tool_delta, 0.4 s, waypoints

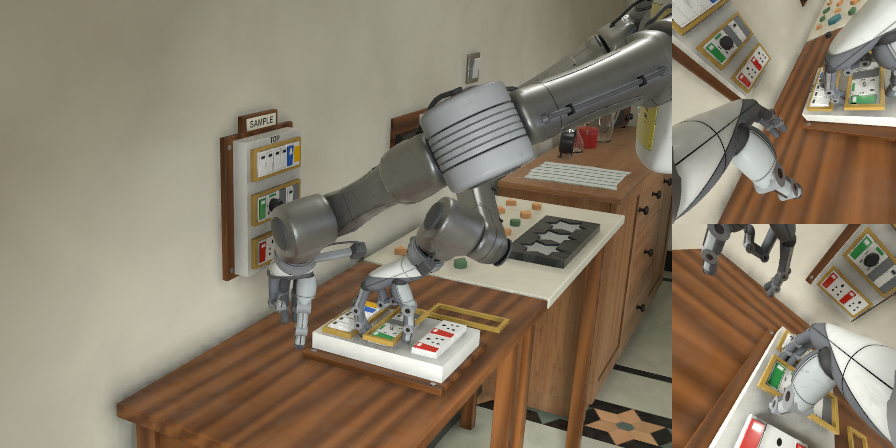R 96 587 1299, 2 100 1, -87 1 50, 58, tips 12 13 134, 26 87 136, 7 87 136, -11 47 60. L -52 547 1221, 0 100 0, 25 0 -97, 83, tips 10 -1 134, 25 -101 136, 7 -100 136, -11 -44 71. Camera 647, 1 29 96, 100 -2 0

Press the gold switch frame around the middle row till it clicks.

R500500490500500500505t500498500i500504500m500503500r500497506 L500500500500500500501t500500500i500500500m500500500r500500500
